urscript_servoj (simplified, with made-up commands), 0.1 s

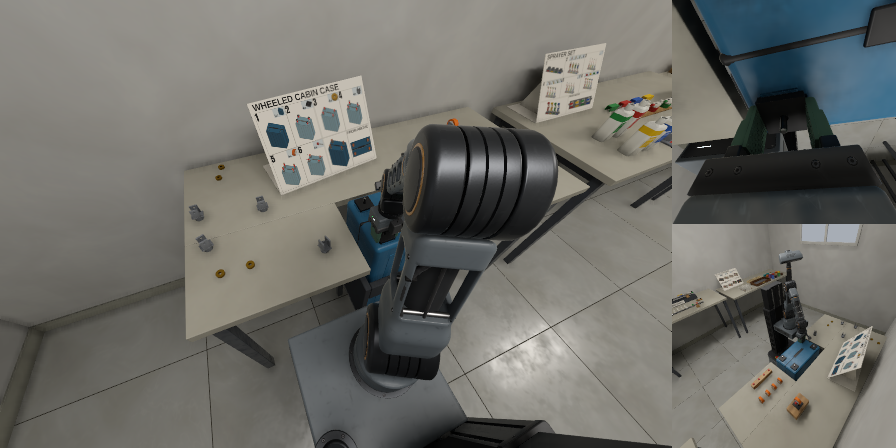R joints 28 5 134 1 41 -28, 336 -148 47, 1 0 -100, -1 -100 0, 49. Torso joints 392. Base. Head -22 52. Camera 10 138 612, 57 -23 -79, -38 -93 0
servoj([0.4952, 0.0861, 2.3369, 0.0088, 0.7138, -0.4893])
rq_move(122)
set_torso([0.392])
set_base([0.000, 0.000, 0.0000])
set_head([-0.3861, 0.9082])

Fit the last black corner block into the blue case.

servoj([0.4953, 0.0889, 2.3374, 0.0091, 0.7108, -0.4897])
rq_move(73)
set_base([0.000, 0.000, -0.0002])
